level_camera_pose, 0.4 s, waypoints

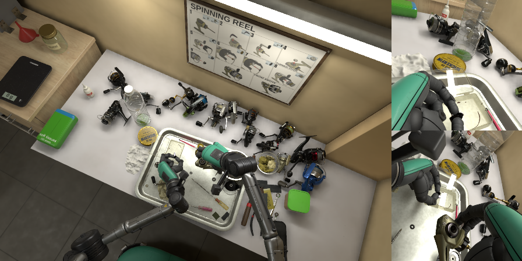R 55 923 230, 2 100 1, -75 1 66, 77, tips 16 -3 125, 23 93 125, 6 85 125, -11 43 56, -22 42 51. L -78 1003 276, 34 61 71, 90 0 -43, 0, tips 18 -37 106, 19 -57 107, 6 -44 68, -10 -41 61, -21 -40 55. Base. Camera 1039, 0 93 36, 100 0 0
R514731307502600501425501566077t500500500i500500500m500500500r500500500l500500500 L480751319534561571590500457000t500500500i500500500m500500500r500500500l500500500 B500500500

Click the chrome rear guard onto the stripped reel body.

R514731307502600501425501566063t500535499i498477500m501488498 L481746319534561571590500457000t499499499i500501500m500500504r500500502l500501502
